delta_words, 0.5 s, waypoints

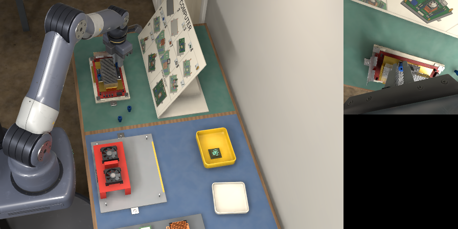R -121 1391 1272, 0 100 0, 72 0 -69, 13. Base. Camera 2269, 5 80 60, 100 -6 0

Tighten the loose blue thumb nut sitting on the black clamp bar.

R left 4 away 2 ccw 39 open 7 B500500500
